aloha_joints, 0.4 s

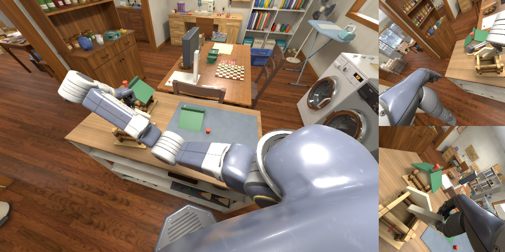R joints -31 66 -9 56 -35 -108 46, 596 4 245, -4 -21 -98, 87 -49 7, 11, tips 15 33 124, 24 59 126, 7 59 126, -10 42 57, -22 41 51. L joints 61 95 -41 97 79 -107 30, 465 307 427, 0 0 -100, -100 0 0, 96, tips 15 12 123, 21 -106 124, 4 -106 125, -13 -107 122, -28 -104 102. Torso joints 630. Base. Head -28 51. Camera 101 -34 646, 55 -30 -78, -47 -88 0
[1.069, 1.651, -0.724, 1.696, 1.371, -1.865, 0.523, 1.00, 0.015, 0.012, 0.123, 0.021, -0.106, 0.124, 0.004, -0.106, 0.125, -0.013, -0.107, 0.122, -0.028, -0.104, 0.102, -0.549, 1.155, -0.155, 0.975, -0.613, -1.893, 0.807, 0.11, 0.015, 0.033, 0.124, 0.024, 0.059, 0.126, 0.007, 0.059, 0.126, -0.010, 0.042, 0.057, -0.022, 0.041, 0.051, 0.630, 0.000, 0.000, 0.000, -0.493, 0.895]

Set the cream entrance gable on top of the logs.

[1.066, 1.654, -0.724, 1.697, 1.372, -1.866, 0.527, 1.00, 0.015, 0.012, 0.123, 0.021, -0.106, 0.124, 0.004, -0.106, 0.125, -0.013, -0.107, 0.122, -0.028, -0.104, 0.102, -0.676, 1.332, -0.132, 0.506, -0.624, -1.775, 1.116, 0.00, 0.017, 0.050, 0.118, 0.022, 0.051, 0.123, 0.006, 0.051, 0.122, -0.011, 0.042, 0.056, -0.021, 0.040, 0.052, 0.630, 0.000, 0.000, 0.000, -0.491, 0.893]
